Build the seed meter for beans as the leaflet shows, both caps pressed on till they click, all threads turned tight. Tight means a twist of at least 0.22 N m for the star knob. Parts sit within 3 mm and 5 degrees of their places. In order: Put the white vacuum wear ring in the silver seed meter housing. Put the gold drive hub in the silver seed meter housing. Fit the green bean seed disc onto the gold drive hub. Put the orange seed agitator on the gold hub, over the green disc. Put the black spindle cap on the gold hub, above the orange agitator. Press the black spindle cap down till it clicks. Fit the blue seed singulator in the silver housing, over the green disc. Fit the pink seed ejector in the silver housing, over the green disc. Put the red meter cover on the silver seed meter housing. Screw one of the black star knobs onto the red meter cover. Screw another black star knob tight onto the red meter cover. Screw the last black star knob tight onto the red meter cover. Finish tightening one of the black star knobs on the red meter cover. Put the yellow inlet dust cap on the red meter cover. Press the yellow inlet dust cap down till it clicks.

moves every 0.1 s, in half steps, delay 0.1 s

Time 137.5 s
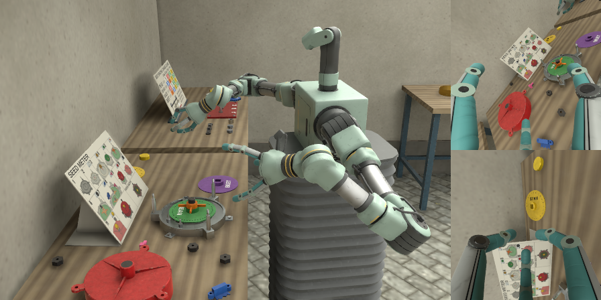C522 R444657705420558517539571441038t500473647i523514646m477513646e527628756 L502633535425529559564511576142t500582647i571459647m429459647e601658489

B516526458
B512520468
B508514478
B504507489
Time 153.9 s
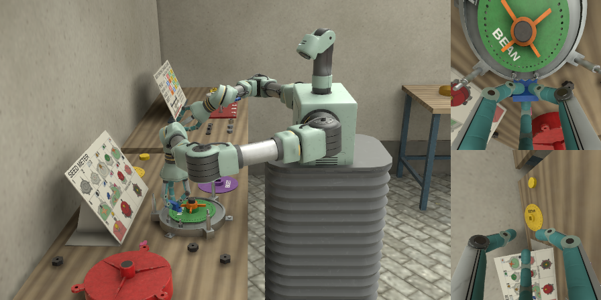C522 R448657711422558525532571437038t500473647i523514646m477513646e535628752 L451689594495600492599504486013t500513645i511495644m484491647e484627534

hold
L503498499
L503502499501500503500
L504526498498508511500
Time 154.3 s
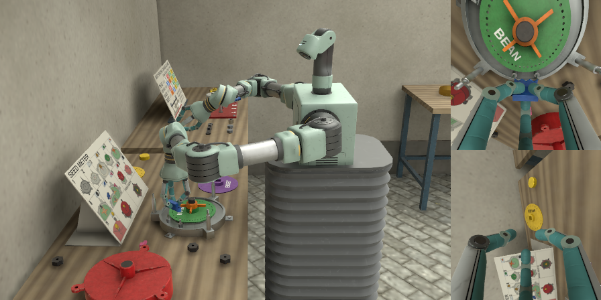C522 R448657710422558525532571437038t500473647i523514646m477513646e535628752 L451689594495600493599504486013t500513645i511496644m485490647e484628534

L505550496499514518500i494500497m511508494
L505558496499516518500
L505550496
L504536498i494499498
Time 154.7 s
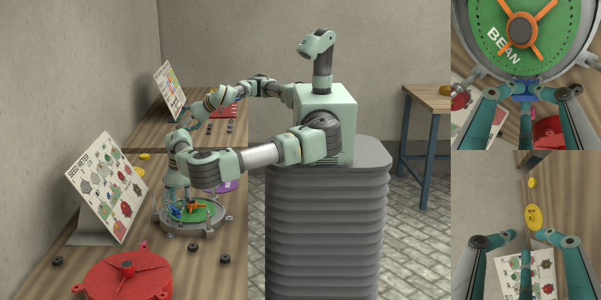C522 R448657710422558525532571437038t500473647i523514646m477513646e535628752 L451696594486599493597512480013t500513645i511497644m485490647e485634532

L503528499
L503530499
L504532498t500498499m510510494
hold
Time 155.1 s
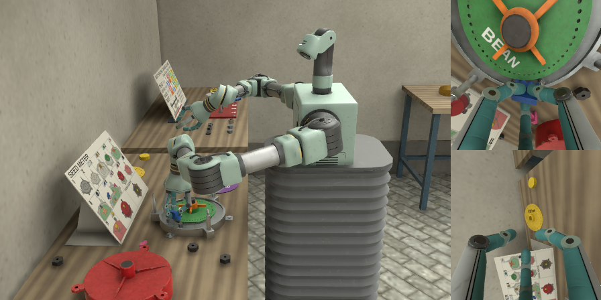C522 R448657710422557525532571437038t500473647i523514646m477513646e535627752 L451699594485599493597514479010t500510643i509497643m484489647e485636533

Li497500499m512508494
L502524497
hold
hold
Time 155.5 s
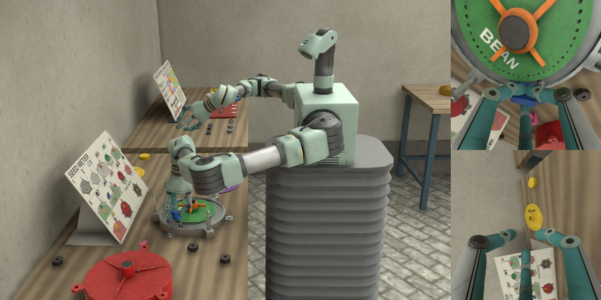C522 R448657710422557525532571437038t500473647i523514646m477513646e535628752 L451700594484599493597514479009t500508641i509496643m483489647e485637533

hold
L502508497
L502494497
L502484497
L502474497
L502460497
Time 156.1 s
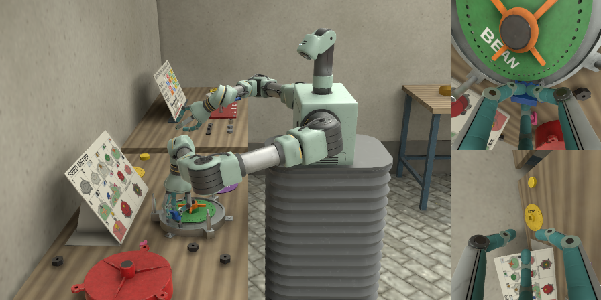C522 R447658710422558525533571437038t500473647i523514646m477513646e535628752 L451699594486599493597513479010t500510643i509497643m483490647e485635533

L504446498t500498499i497499499
L505442499t500496498m511507495e496468500
L505448499e495476504
L504468498t500498500i497500499m508505496e497488505
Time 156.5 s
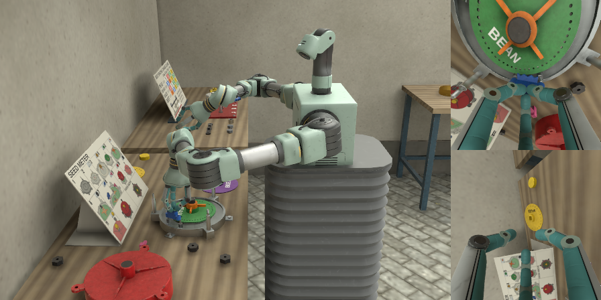C522 R448657710422558525532571437038t500473647i523514646m477513646e535628753 L451692594485599493597513479001t500508643i507496643m492495644e485630532

L501484498m504503498
Lt500504504i504498504m497498503
Lt500502503i502499504m498499503
Lt500503502i504498502m497498502
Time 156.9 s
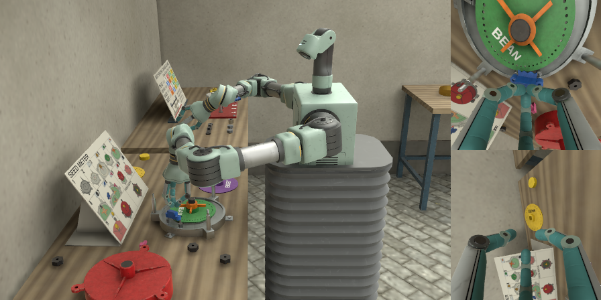C522 R448657710422558525532571437038t500473647i523514646m477513646e535627752 L451690594485599493597513479006t500511646i510495646m491495645e485629532

Lt500496498i496502498m504502498
Lt500499500i498501500m501500500
Lt500496498i494503498m505503498
Lt500495497i492504496m507504496
Lt500496497i494503496m506503496
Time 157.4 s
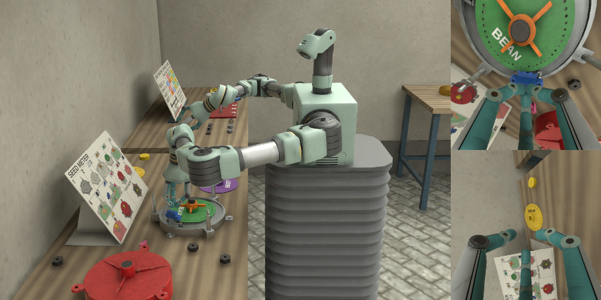C522 R448657710422558525532571437038t500473647i523514646m477513646e535627752 L451690594485599493597513479000t500508644i506497645m494496644e485630532

Lt500504500i502499499m498499499
Lt500514502i512493502m488493502
Lt500518502i516490502m483490502
Lm486492502
Li508495501
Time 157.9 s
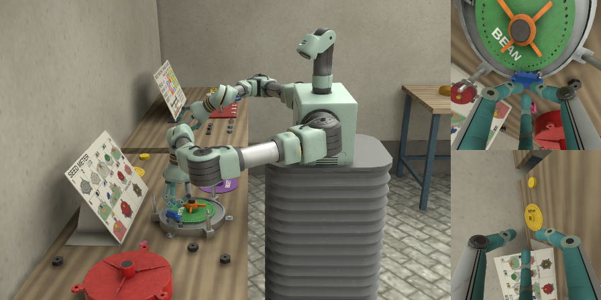C522 R448657710422558525532571437038t500473647i523514646m477513646e535627752 L451690594485599493597513479027t500523646i518490646m482490646e485630532

hold
hold
L501500498498502496500
L498508499491504488500
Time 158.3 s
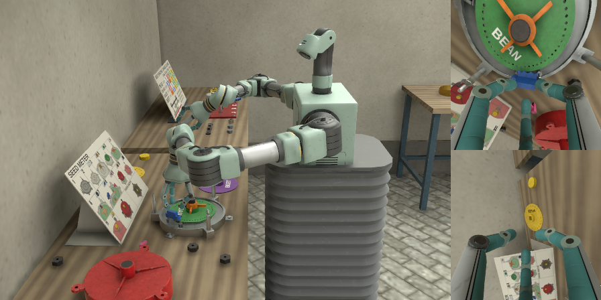C522 R448657710422558525532571437038t500473647i523514646m477513646e535627752 L451690594486599493597513479037t500527646i523487647m477487646e484630532

L493516500483506481500
L490522501480508475500
L490526501480510475500
L496526500
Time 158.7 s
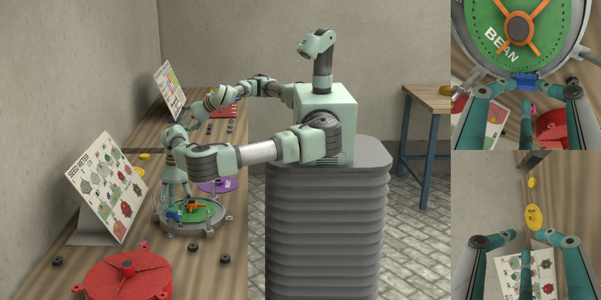C522 R448657710422558525532571437038t500473647i523514646m477513646e535627752 L450693594496599484597500475037t500527646i523487647m477487646e482629539

L499526497492504491500
L503522495
L503516495
hold
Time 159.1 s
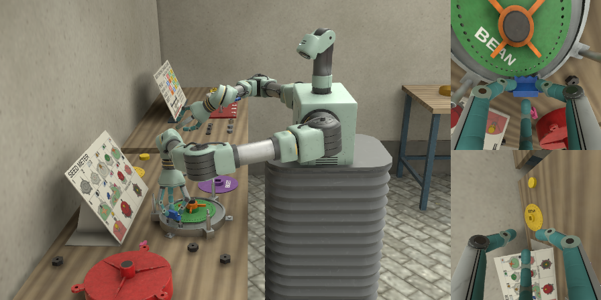C522 R448657710422558525532571437038t500473647i523514646m477513646e535627752 L450697594500598481596495473037t500527646i523487647m477487646e482631542

hold
L503500499
Lt500494500i494504500m505503500
Lt500489500i490506500m510505500
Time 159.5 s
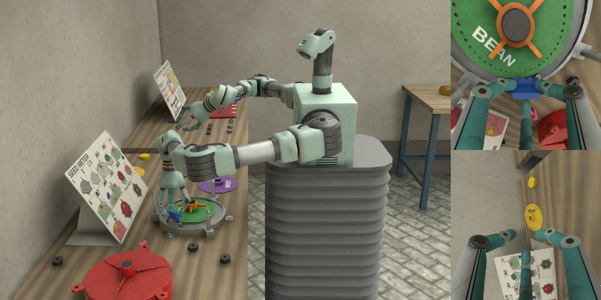C522 R448657710422558525532571437038t500473647i523514646m477513646e535627752 L450698594500598481596495473035t500526646i522487647m478487646e482631542

Lt500489500i489506500m510506500
Lt500489500i490505500m510506500
Lt500499499i496502498m503502498
Lt500497497i493503495m508505495
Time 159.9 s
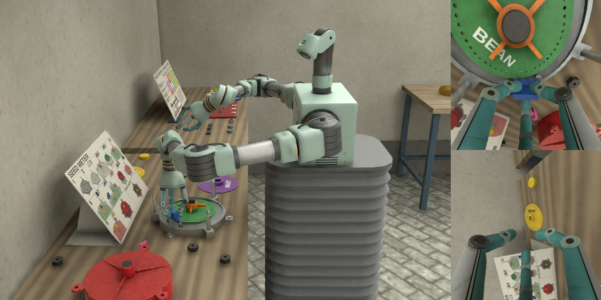C522 R448657710422558525532571437038t500473647i523514646m477513646e535627752 L450698594500598481596495473017t500516647i514493648m484491648e482631542

Lt500495496i490504493m512507492
Li491502495
Lt500493497i490501496m512507493
Lt500495499i494498499m509506496
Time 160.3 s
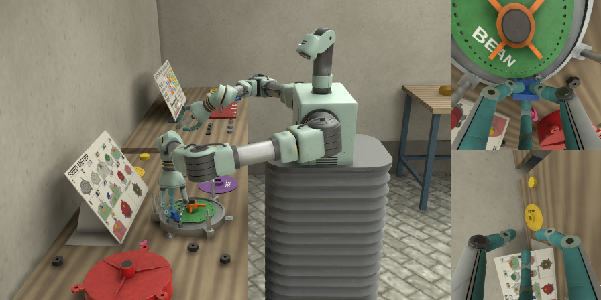C522 R448657710422558525532571437038t500473647i523514646m477513646e535627752 L450698594500598481596495473015t500515645i512496645m485491646e482631542

hold
Lt500496498i493497498m509507495
hold
hold
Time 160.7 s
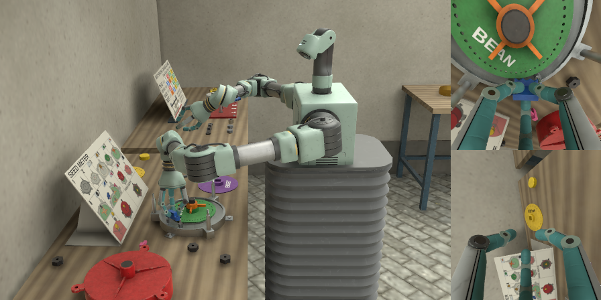C522 R448657710422558525532571437038t500473647i523514646m477513646e535627752 L450698594500598481596495473014t500514645i512495645m485491646e482631542

hold
Li493497498m510508494
hold
L500498496i493496498m511509494
hold
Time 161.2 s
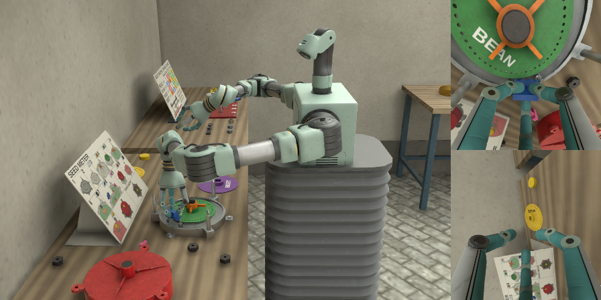C522 R448657710422558525532571437038t500473647i523514646m477513646e535627752 L450698594500598481596495473014t500514645i512495645m485491646e482631542

L501498494
Lt500495498i491496497m512510493
Lt500494497i489497497m513511492
hold
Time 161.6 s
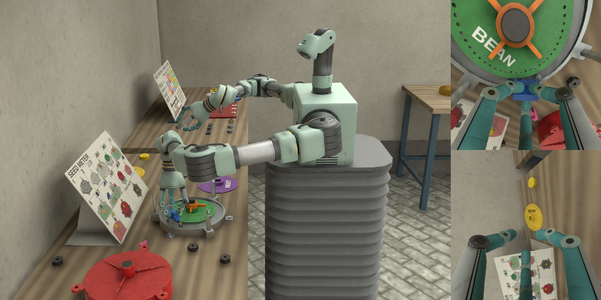C522 R448657710422558525532571437038t500473647i523514646m477513646e535627752 L450698594500598481596495473014t500514645i512495645m485491646e482632542

Li489496497m512511493
hold
hold
L502496497501496503500
L502496497501490503500
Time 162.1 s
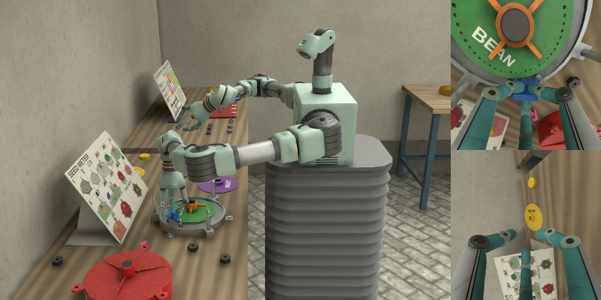C522 R448657710422558525532571437038t500473647i523514646m477513646e535627752 L450698594500598481596495473013t500513645i512495645m484491646e482632542

L504496498503484502500
L503496499503478499500t499496498m512511492
L503496499504474498500
L503496499505476496500m512512492
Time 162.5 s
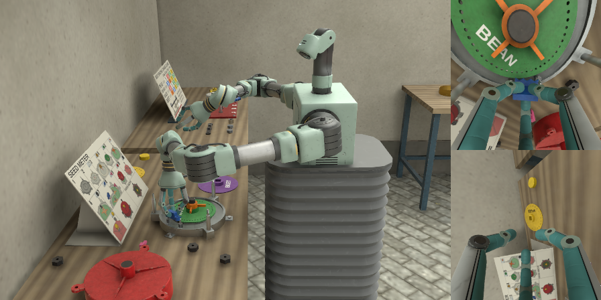C522 R448657710422558525532571437038t500473647i523514646m477513646e535627752 L450698594502598482598495482013t500513644i512496645m485491646e482631542

L504496500504478498500
Lt499497499
Lt499497499
L502498497500496500500t499497499
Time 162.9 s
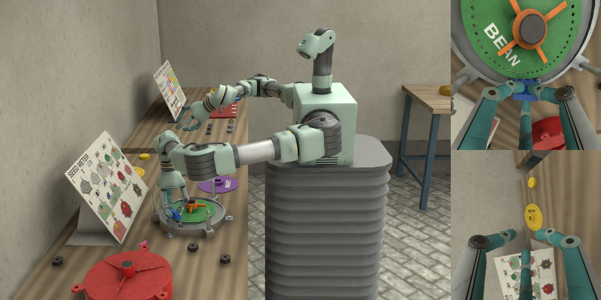C522 R448657710422558525532571437038t500473647i523514646m477513646e535627752 L450698594504599484599494491013t500513644i512496645m485491646e482630542

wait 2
Lt499497499
Lt499497499
L502498497503498502500t499497499i490495497
L503498495505496503500t499497499
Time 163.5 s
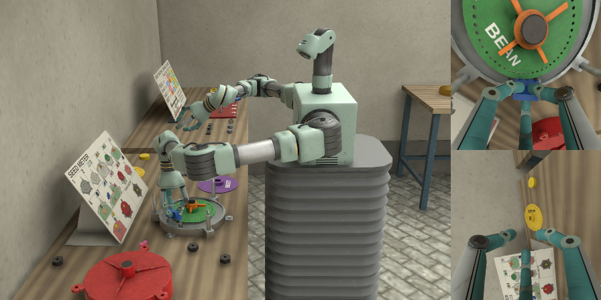C522 R448657710422558525532571437038t500473647i523514646m477513646e535627752 L450698594505599484599494492013t500513645i512496645m485491646e482630542

L506500494508494507500t499497499
L506500494508494509500t499497499
L506502494507494511500t499497499
L507504495507494511500t499497499
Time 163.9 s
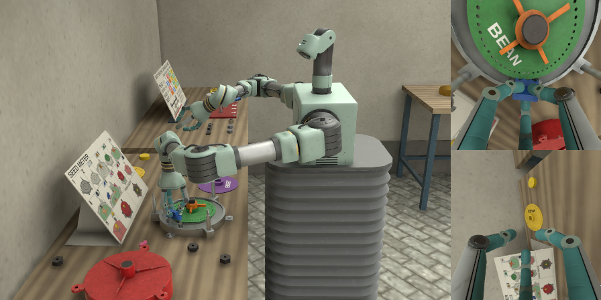C522 R448657710422558525532571437038t500473647i523514646m477513646e535627752 L450698594501599489600498494013t500512645i512496646m485490646e483631539

L507504495507496511500t499498499
L506506494508498509500t499498499
L506508494508500509500t499498499
L506508494507502508500t499498499
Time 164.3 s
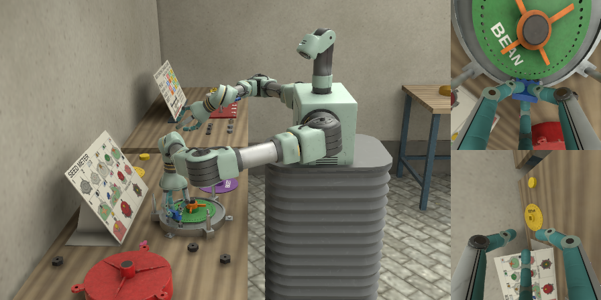C522 R448657710422558525532571437038t500473647i523514646m477513646e535627752 L450698594496600492600504495012t500512644i512496645m485490646e484632535

L506508494t499498499
Lt499499499
Lt499499499
Li489495496
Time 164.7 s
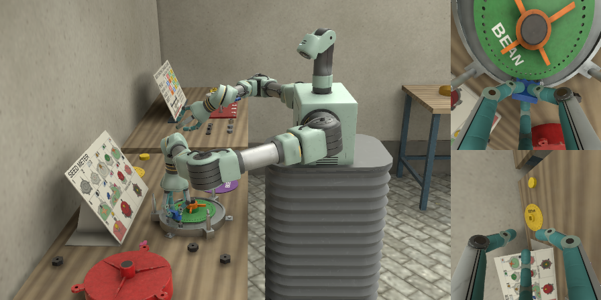C522 R448657710422558525532571437038t500473647i523514646m477513646e535627752 L450698594493600494600507495012t500512644i512496645m485490646e484633533

hold
hold
L505502496501500503500
L505498496501500505500
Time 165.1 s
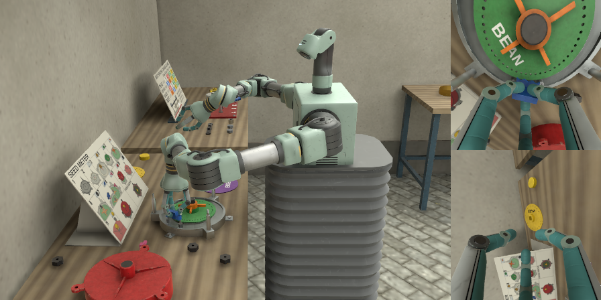C522 R448657710422558525532571437038t500473647i523514646m477513646e535627752 L450698594493600494600507495012t500512644i512496645m485490646e485633533

L505496496502498508500
L505496496503496506500
hold
L503496495502498504500
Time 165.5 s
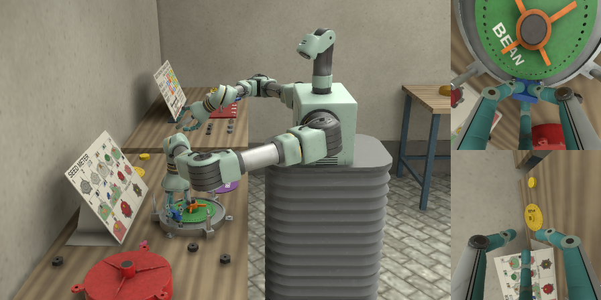C522 R448657710422558525532571437038t500473647i523514646m477513646e535627752 L451698594490599496599510496013t500512644i512496645m485490646e485633532

Lt499499500
Lt499499500
Lt499499500
Lt499498500
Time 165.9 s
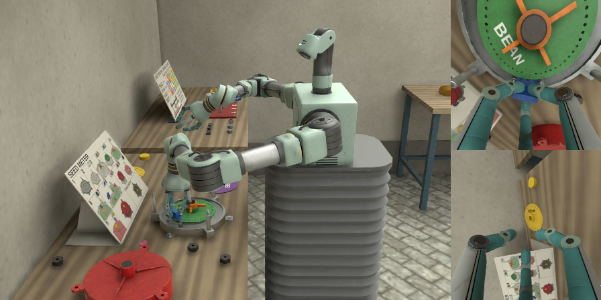C522 R448657710422558525532571437038t500473647i523514646m477513646e535627752 L451697594489599496599511496013t500512644i512496645m485491646e485633531

Lt499498500
L502498497498498499500t499498499
L502498497497498498500t499498499
L501496498497494498500t499499499
L503496499497492498500t499499499e497502510
L503496499498490499500t499498499
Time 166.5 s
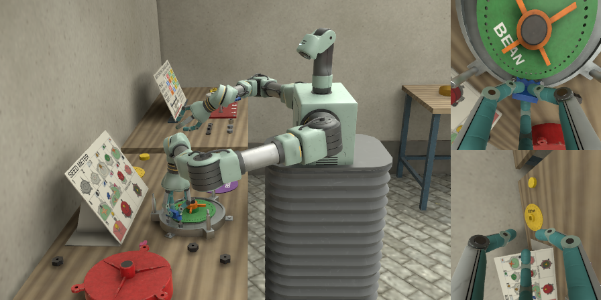C522 R448657710422558525532571437038t500473647i523514646m477513646e535627752 L451697594490599495599510497013t500512644i512496645m485491646e485633533

L503496499499490502500t499498499m513512492
Lt499498499
Lt499497499
Lt499497499m513511492
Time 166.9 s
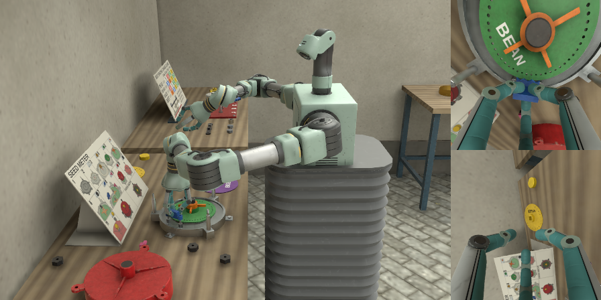C522 R448657710422558525532571437038t500473647i523514646m477513646e535628752 L451697594490599494599510501013t500513644i512496645m484491646e485633533

Lt499497499
Lt499498499
Lt499498499
L500496496500500500500t499498499
L503498495502500501500
L503502495503502502500
L503504495504502505500t499497499i490495497
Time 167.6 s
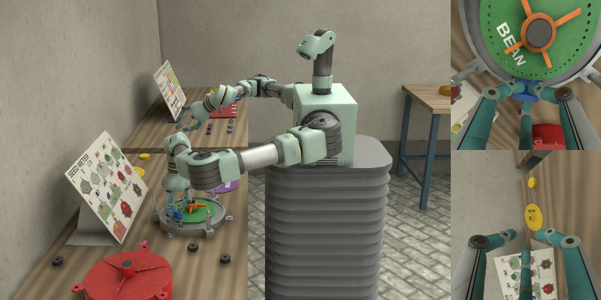C522 R448657710422558525532571437038t500473647i523514646m477513646e535628752 L451698594490599494599510501013t500513645i512496645m484491646e485633533

L503506495504504505500t499497499
L503506495t499497499
Lt499497499
Lt499497499
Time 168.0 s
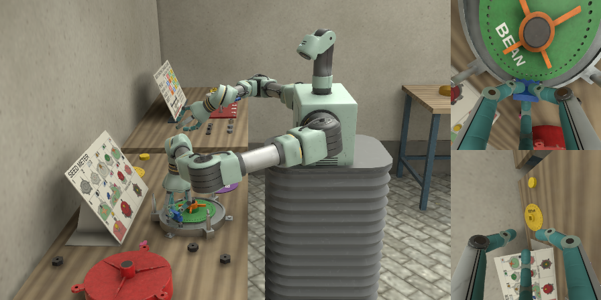C522 R448657710422558525532571437038t500473647i523514646m477513646e535628752 L451698594488599497599512500013t500513645i512496645m484492646e485635531

Lt499497499
Lt499497499
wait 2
L502504497
L502510497
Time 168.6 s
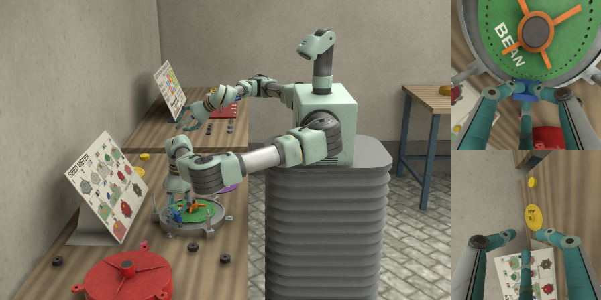C522 R448657710422558525532571437038t500473647i523514646m477513646e535628752 L451699594488599497599512499013t500513645i512496645m484492646e486635531

L502516497
L502518497
hold
L502508497
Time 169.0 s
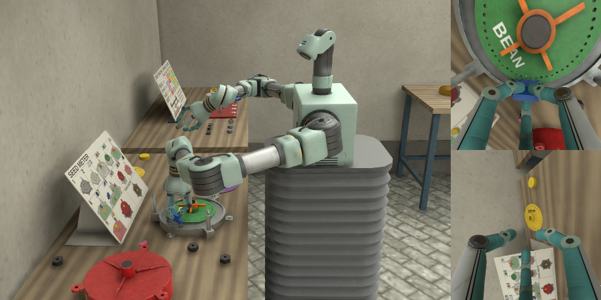C522 R448657710422558525532571437038t500473647i523514646m477513646e535628752 L451701594488599497599512499013t500513645i512496645m484491646e486637531

hold
hold
hold
Lt500499499i496499499m507506496
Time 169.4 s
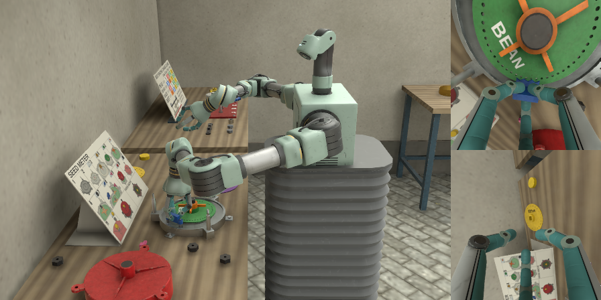C522 R448657710422558525532571437038t500473647i523514646m477513646e535628752 L451701594488599497599512499013t500513645i512497645m484491646e486637531

Lt500501500i499500500m501500500
Lt500502500i501499500m499499500
Lt500503500i502498500m497499500
Lt500504500i503497500m497499500
L502500497t500509501i508494501m494497500
Lt500510501i509491501m496498500
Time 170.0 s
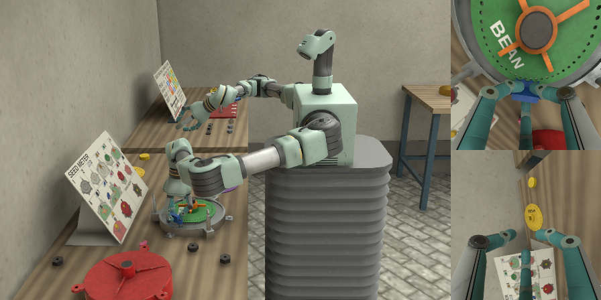C522 R448657710422558525532571437038t500473647i523514646m477513646e535628752 L451702594488599496599512500022t500518645i516495645m481489646e486637531

Lt500508501i508490501m498499500
Lt500505501i506491501
Lt500504501
L503492499t500498500i495502499m505503498
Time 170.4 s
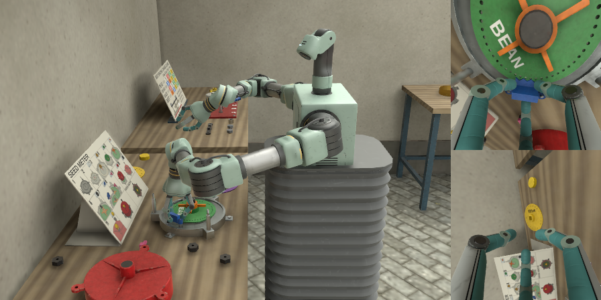C522 R448657710422558525532571437038t500473647i523514646m477513646e535628752 L451702594488599496599512499036t500525646i524486646m479488646e486637531

L501482498502500497500t500490497i484509494m514508494
L501464498502500492500t500482492i475514487m522513487
L499442497505500487500t500483492i478513488m520511488
L501426498505500482500t500510504i507493505m492494504
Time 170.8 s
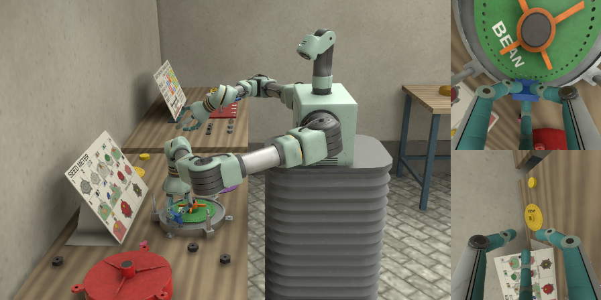C522 R448657710422558525532571437038t500473647i523514646m477513646e535628752 L451698594491600497600509499012t500514642i511499640m486491643e485634531

L499422497505500482500t500514506i514488508m490494505
L501434498504500484500t500516506i517485508m489495504
L501456498t500505502i507493503m495498502
Lt500499500i500499500m500501500
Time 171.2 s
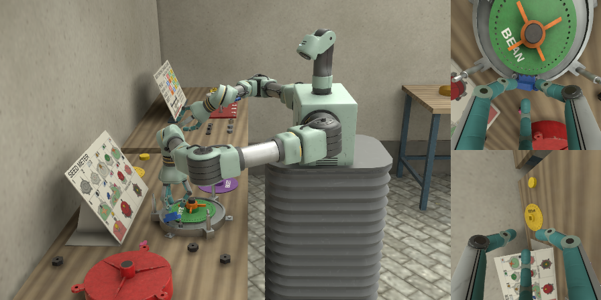C522 R448657710422558525532571437038t500473647i523514646m477513646e535628752 L451688594499600500600501500041t500528648i525486648m476486648e484627531

Lt500497499i497501499m502501499
Li497502499m502501499
Lt500499499
hold
